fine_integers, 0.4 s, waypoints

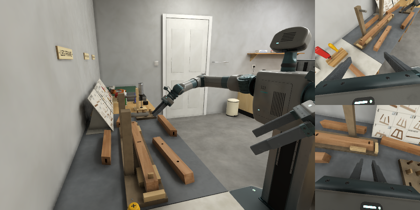R 650 -491 117, 73 -1 -68, -1 -100 0, 34. L 535 325 282, 56 -52 -64, -71 -70 -6, 128. Base. Camera 935 692 514, -25 -93 -26, -97 26 -1
64973,-49097,11702,28742,-88,12560,3367,53472,32546,28165,23985,-10450,11530,12800,0,0,0

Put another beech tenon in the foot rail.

61439,-66541,11086,28726,-100,12568,3367,53478,32535,28164,23999,-10452,11524,12800,7,2,0
